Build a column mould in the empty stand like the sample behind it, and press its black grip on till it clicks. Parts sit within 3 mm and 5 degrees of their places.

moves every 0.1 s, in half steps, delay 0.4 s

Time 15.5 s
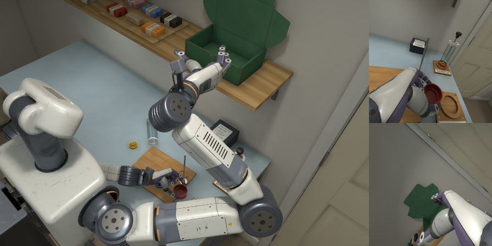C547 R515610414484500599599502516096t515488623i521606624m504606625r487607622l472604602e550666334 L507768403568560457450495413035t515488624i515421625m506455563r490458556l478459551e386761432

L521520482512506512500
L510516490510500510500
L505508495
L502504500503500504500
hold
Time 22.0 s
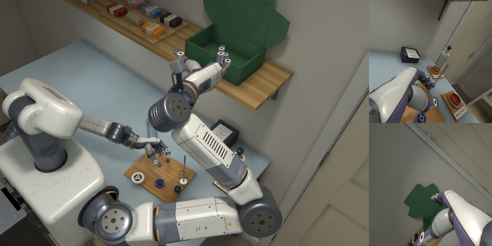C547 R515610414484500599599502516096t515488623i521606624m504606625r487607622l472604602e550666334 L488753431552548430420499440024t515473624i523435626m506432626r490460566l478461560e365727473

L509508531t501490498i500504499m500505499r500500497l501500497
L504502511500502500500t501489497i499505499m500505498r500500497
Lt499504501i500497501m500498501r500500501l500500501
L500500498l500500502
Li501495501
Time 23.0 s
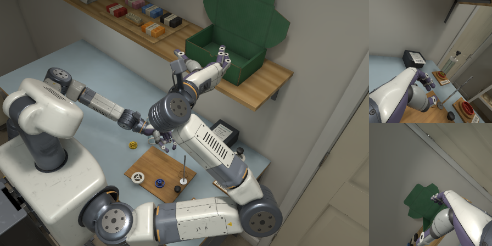C547 R515610414484500599599502516096t515488623i521606624m504606625r487607622l472604602e550666334 L494757449549544425416500446019t515470624i523436625m506436625r490460566l479461559e378701487

L509508484488500492500
L516514473480500487500
L521516468475500484500
L524518463470500481500
L527520459468500479500
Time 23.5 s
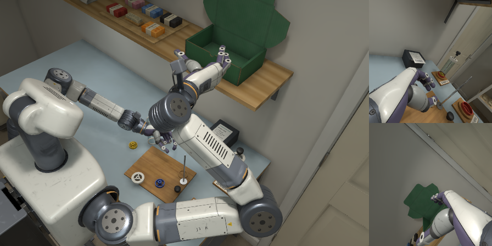C547 R515610414484500599599502516096t515488623i521606624m504606625r487607622l472604602e550666334 L495757448549542424416500446020t515470624i524436625m506436625r490460566l479461560e379701487

L526518461468500481500
L523516466473500482500
L519512470480498487500
L517508471488498492500
L519504470
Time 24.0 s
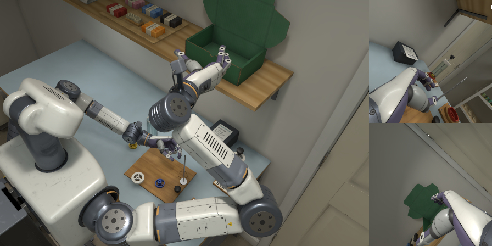C547 R515610414484500599599502516096t515488623i521606624m504606625r487607622l472604602e550666334 L500760439553515417416500446020t515470624i524436625m506436625r490460566l479461560e385713483

L521502470498500498500
L521502468
L518500473
L509500482
hold
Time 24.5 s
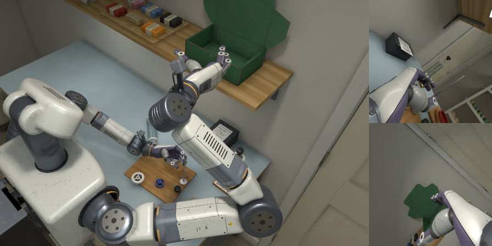C547 R515610414484500599599502516096t515488623i521606624m504606625r487607622l472604602e550666334 L505762432554500416416500446020t515470624i524436625m506436625r490460566l479461560e391723477

L500500500
hold
hold
hold
Lt500497501i499502500m499502500
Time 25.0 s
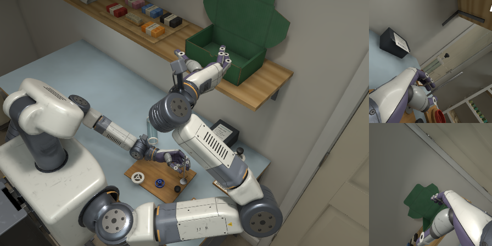C547 R515610414484500599599502516096t515488623i521606624m504606625r487607622l472604602e550666334 L508762427554500416416500446020t515470624i524436625m506436625r490460566l479461560e394727475

Lm499503500
Lt500496500i499502500
Lt501494499i499502500m499504499
Lt501493499i499502500m499504499
Lt501494499i499502500m499504499
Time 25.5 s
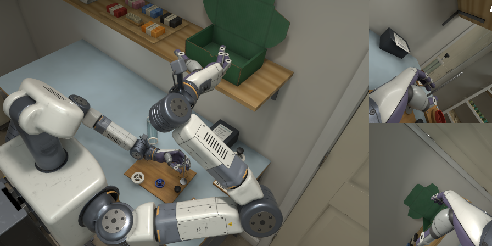C547 R515610414484500599599502516096t515488623i521606624m504606625r487607622l472604602e550666334 L508762427554500416416500446018t515469625i523437625m505437625r490460566l479461560e394727475

Lt501494499i499502500m500504499
Lt501494499i500502500m500504499
Lt500493499i500503500
Lt500492498i500503499m500505498
Lt500491497i500504499
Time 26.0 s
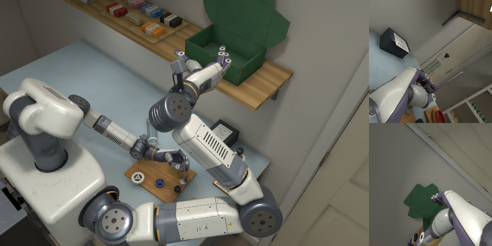C547 R515610414484500599599502516096t515488623i521606624m504606625r487607622l472604602e550666334 L508762427554500416416500446006t516462624i522440625m504442624r490460566l479461560e394727475

Li499505499
Lt499492497
L500492500t499492497
L500476500e495486509
L504462487
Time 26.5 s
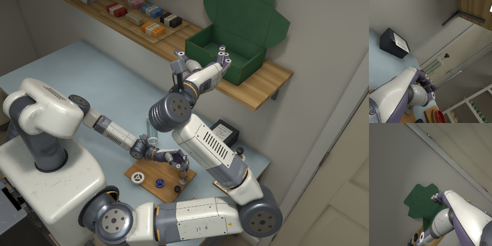C547 R515610414484500599599502516096t515488623i521606624m504606625r487607622l472604602e550666334 L508762427554500416416500446002t516459624i522442625m504443625r490460566l479461560e394727475

L512458463
L518466438
L524476425
L527486420
L528488416
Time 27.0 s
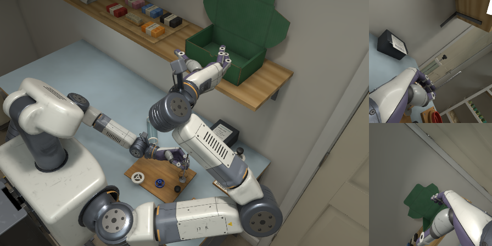C547 R515610414484500599599502516096t515488623i521606624m504606625r487607622l472604602e550666334 L509757426554500416416500446002t515459624i521442626m504443625r490460566l479461560e393725476

L528490416
L526490414
L523492423
L521496432
L518504452
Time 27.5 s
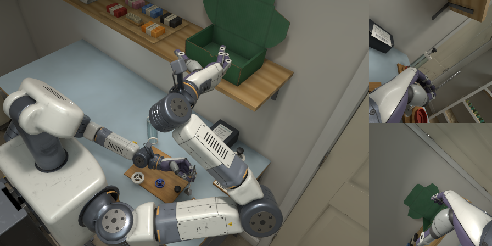C547 R515610414484500599599502516096t515488623i521606624m504606625r487607622l472604602e550666334 L515752407554500416416500446002t515459624i521442626m504443625r490460566l479461560e394739465

L510516474
L503520493
hold
L500504502
hold
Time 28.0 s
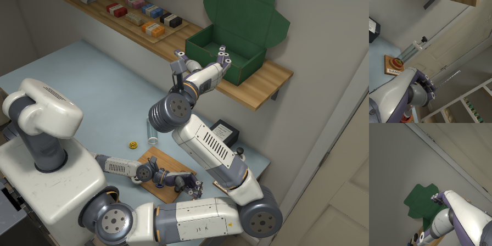C547 R515610414484500599599502516096t515488623i521606624m504606625r487607622l472604602e550666334 L521751390554500416416500446002t515459624i521442626m504443625r490460566l479461560e394759436

hold
hold
hold
hold
hold
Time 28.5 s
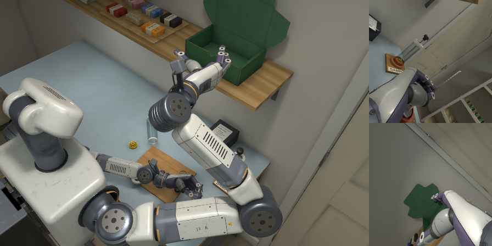C547 R515610414484500599599502516096t515488623i521606624m504606625r487607622l472604602e550666334 L521754390554500416416500446002t515459624i521442626m504443625r490460566l479461560e395758438

hold
L502504500498500500500
L504508501496500503500
L505510505494500503500
L505510505494500503500
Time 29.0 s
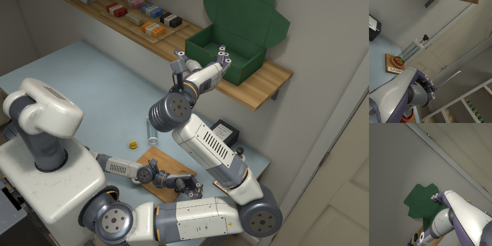C547 R515610414484500599599502516096t515488623i521606624m504606625r487607622l472604602e550666334 L521754390554500416416500446002t515459624i521442626m504443625r490460566l479461560e395758438

L505510505494500503500
L505512503494500503500
L505512505494500503500
L505512503
L502512502
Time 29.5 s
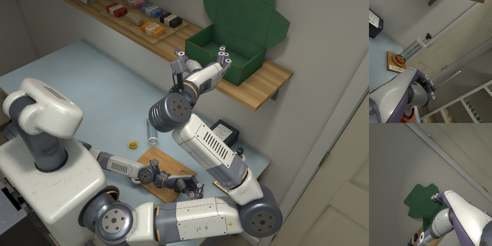C547 R515610414484500599599502516096t515488623i521606624m504606625r487607622l472604602e550666334 L522756391554498416416497446002t515459624i521442626m504443625r490460566l479461560e397756441

L502510502
L505506505
L509500507
L505500503502500498500
L497500496505500493500
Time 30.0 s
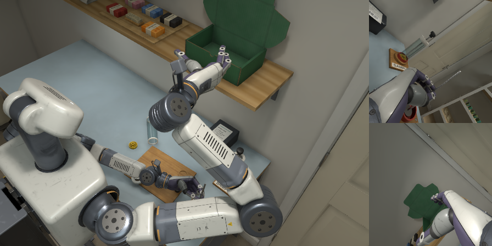C547 R515610414484500599599502516096t515488623i521606624m504606625r487607622l472604602e550666334 L523759391554496416416494446002t515459624i521442626m504443625r490460566l479461560e400753447

L491502493509500490500e507488515
L491502493508500488500
L489502494506500489500
R500500500 L489504494505500491500
L491504493503500493500
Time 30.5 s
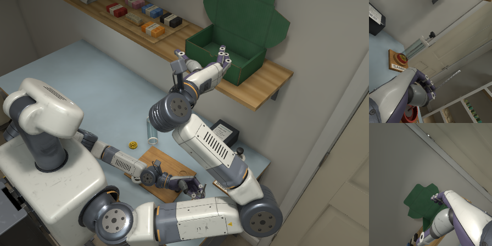C547 R515610414484500599599502516096t515488623i521606624m504606625r487607622l472604602e550666334 L523759392554496416416497446002t515459624i521442626m504443625r490460566l479461560e403750450

hold
L498502498
hold
hold
hold
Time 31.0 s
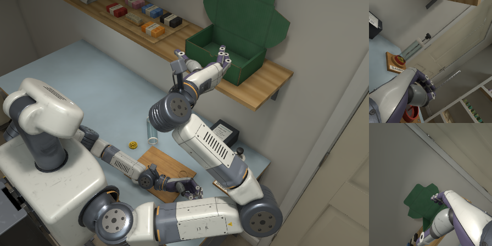C547 R515610414484500599599502516096t515488623i521606624m504606625r487607622l472604602e550666334 L521760390554496416416506446002t515459624i521442626m504443625r490460566l479461560e404748452

Lt499499499i500502499m500502499
L498502500t500499500i500501500m500501500
Lt500502500i500498500m500498500
Lt500503500i499495500m500496500
L500500500t500510500i500491500m500490500
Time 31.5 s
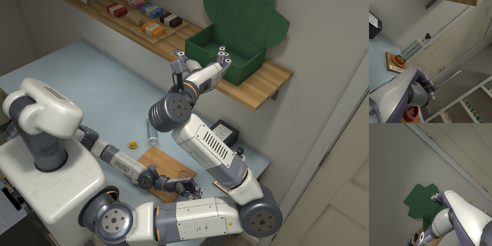C547 R515610414484500599599502516096t515488623i521606624m504606625r487607622l472604602e550666334 L521760390554496416416506446002t515459624i521442626m504443625r490460566l479461560e404748452

L499500504t500510500i501494500m501492500
L492498514i502497500m502496501
L482496527i502500500
L471496546
L467496554i501500500m501500500
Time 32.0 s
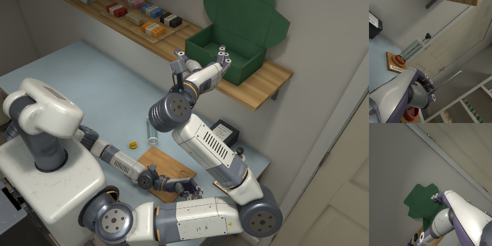C547 R515610414484500599599502516096t515488623i521606624m504606625r487607622l472604602e550666334 L520760390554496416416506446015t515466624i521435626m504436625r490460566l479461560e403748452

L470496548
L477496534
L489496518
hold
hold
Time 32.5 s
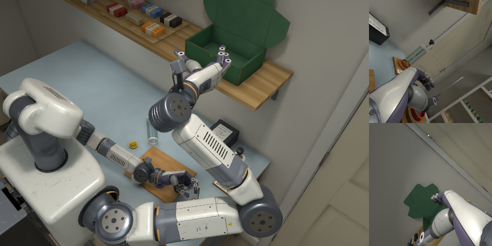C547 R515610414484500599599502516096t515488623i521606624m504606625r487607622l472604602e550666334 L515760399554496416416506446022t515471624i523434626m506434626r490460566l479461560e399744459

hold
hold
Lt500502500i501498500m500501499
Lt500510502i500488502m499508494
Lt500524502i497474502m499521476
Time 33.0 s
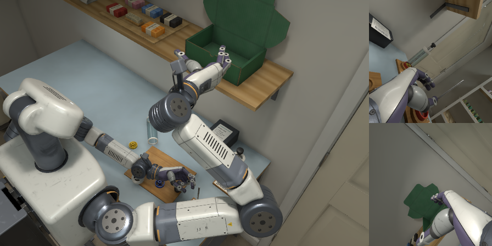C547 R515610414484500599599502516096t515488623i521606624m504606625r487607622l472604602e550666334 L513759403554496416416506446022t515471624i523434626m506434626r490460566l479461560e396741463

Lt500532500i494468499m500522459
Lt500531497i494473496m501512462
Li494485496m501501476
Lm500499489
hold
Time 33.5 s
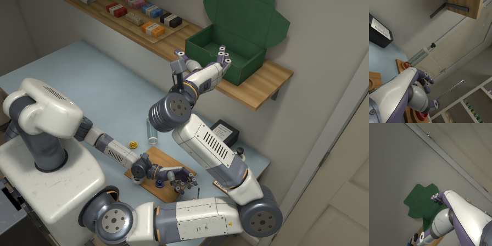C547 R515610414484500599599502516096t515488623i521606624m504606625r487607622l472604602e550666334 L513759403554496416416506446039t515487626i522415628m505451609r490460566l479461560e396741463

hold
L486502515504498501500t500489501i500511501m500500499
L469504534507496505500
L449508557510494510500t500485501i500514501
L433510572512494512500t500488500i500513500
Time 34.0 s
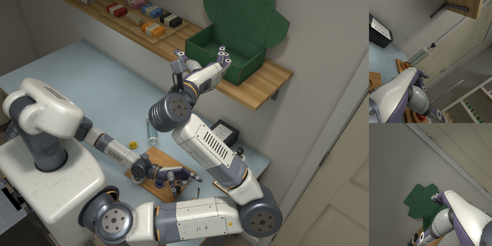C547 R515610414484500599599502516096t515488623i521606624m504606625r487607622l472604602e550666334 L513759403554496416416506446072t515512623i515395624m506457575r490460566l479461560e396741463

L423512582515494514500t500487500i500513500e414454541
L419512587515492516500t500487500i500512500e414444541
L421510586515492516500t500488500i500512500e417440537
L421512586515492516500t500490500i500512500
L421510586515492514500t500491500i500510500
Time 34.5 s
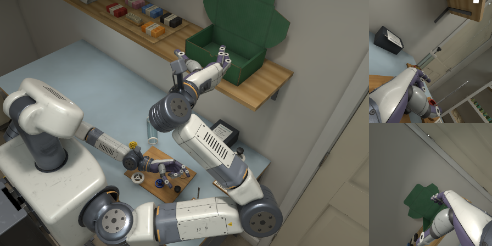C547 R515610414484500599599502516096t515488623i521606624m504606625r487607622l472604602e550666334 L502761414557506418418505443044t515494624i515414625m506457574r490460566l479461560e385738467

L419512587515492516500t500492500i500505500
L420512589517492515500t500500499
L421512586515494516500t501496499i501508499m500500498r500500499l500500499
L423512586515492516500t500499500i500502500m500499500r499500500l501500500
L422512588515492516500t500494500i500505499m500500499r500500499l500500499
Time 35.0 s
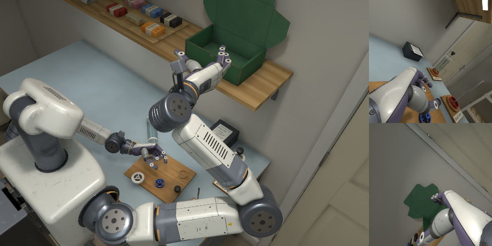C547 R515610414484500599599502516096t515488623i521606624m504606625r487607622l472604602e550666334 L482765436561524425422502437019t515478625i515431625m506457574r490460566l479461560e364724475

L421512586515492516500t499499500i499497500m500500501r500500501l500500501
L421510586515492514500m500500501
L421512586515492516500t500501500
L421514586517492515500
L427512584515494516500
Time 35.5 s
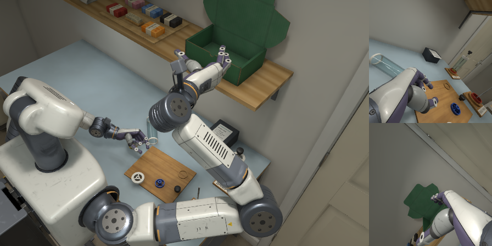C547 R515610414484500599599502516096t515488623i521606624m504606625r487607622l472604602e550666334 L462768459562542433427500432012t515473624i516436625m506457573r490460565l479461559e349706478

L432512575515494514500
L447508560510494510500
L464506539507496507500
L483502521
hold
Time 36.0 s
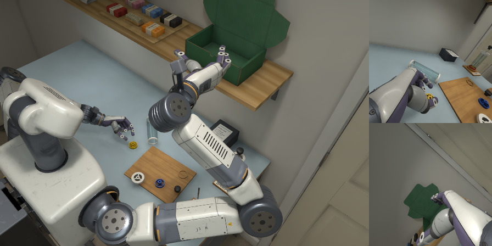C547 R515610414484500599599502516096t515488623i521606624m504606625r487607622l472604602e550666334 L443772480559558444431500427014t515474624i515433625m506456574r490460566l478461560e339693476

hold
hold
hold
L509506490
L519514481
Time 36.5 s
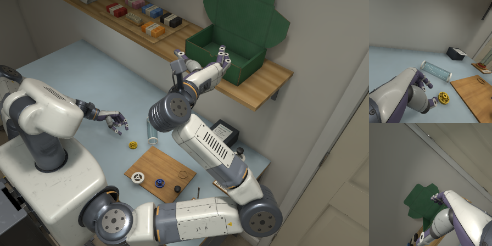C547 R515610414484500599599502516096t515488623i521606624m504606625r487607622l472604602e550666334 L436773487558563448433500426014t515474624i515433625m506456574r490460566l478461560e336689474

L533524470
L543530464
L541530465
L531528470
L521524480
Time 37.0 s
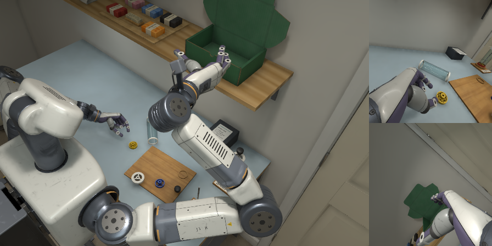C547 R515610414484500599599502516096t515488623i521606624m504606625r487607622l472604602e550666334 L439775485558563448433500426014t515474624i515433625m506456574r490460566l478461560e337691475

L512522488e513520502
L507514495
hold
hold
hold
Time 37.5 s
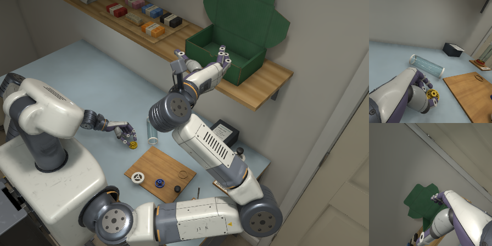C547 R515610414484500599599502516096t515488623i521606624m504606625r487607622l472604602e550666334 L447782478558563448433500426014t515474624i515433625m506456574r490460566l478461560e341700476

Lt500496500i500504500
L500502500
Lt500496500i500504500
L502500500t500497500i500504500
L502500500500500502500t499497500i500504500
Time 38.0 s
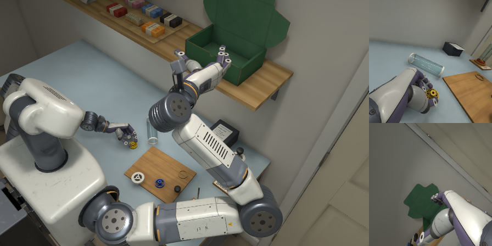C547 R515610414484500599599502516096t515488623i521606624m504606625r487607622l472604602e550666334 L448783477558563448433500426014t515473624i515433625m506456574r490460566l478461560e342701476

Li500504500
L500500500t500497500i501504500
L500496500t500499500i500502500
L500480500t501494498i501506498m500500498r500500498l501500498
L503460495t501490497i501510496m500500497r500500497l501500497
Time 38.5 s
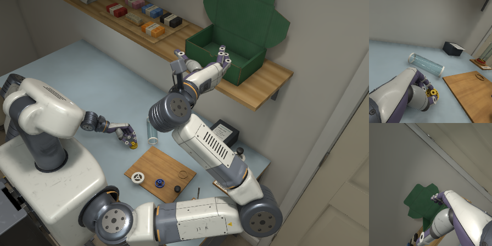C547 R515610414484500599599502516096t515488623i521606624m504606625r487607622l472604602e550666334 L448783477558563448433500426005t515468624i515439625m506457574r490460566l478461560e342701476

L522444474500504500500t501489497m500500497
L545438452500510500500t501489497i502510497m500500497r500500497l501500497
L563438432500514500500m500500497r500500497
L572442425500516498500m500500497l501500497
L576448420500516498500m500500497r500500497
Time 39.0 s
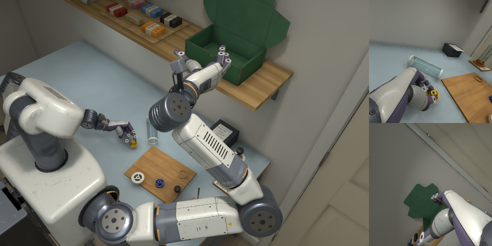C547 R515610414484500599599502516096t515488623i521606624m504606625r487607622l472604602e550666334 L448778477557563448433500426003t515467624i516442625m506456572r490460564l479461558e341699476

L576446420500516498500m500500497l500500498
L574446420500516500500
L574444420500516500500m500500497r500499498l500499498
L576446420500516500500
L576446420500516500500
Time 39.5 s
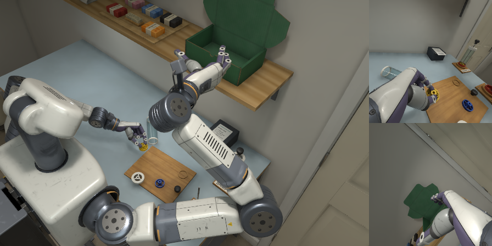C547 R515610414484500599599502516096t515488623i521606624m504606625r487607622l472604602e550666334 L464764460551563441424500434003t515467624i516442625m506456568r490460560l480461554e344703476

L576446420500516500500t502489497m500499498r499499498l500499499
L574446422500514500500e598520514
L576446420500514500500e606512512
L574446420500516500500r500498499l500499499
L574446420500516500500
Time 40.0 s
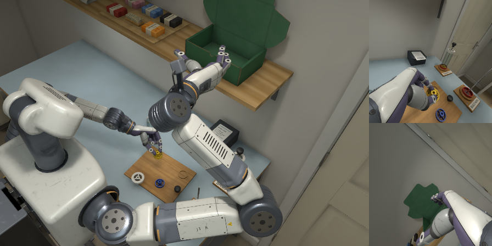C547 R515610414484500599599502516096t515488623i521606624m504606625r487607622l472604602e550666334 L482750440542563435416500446003t515467624i516442625m506456564r491459558l479460552e360712480

L574446422500516498500
L574446420500514498500
L574448420500514500500e617482484
L568454425500514500500
L559464431500514500500
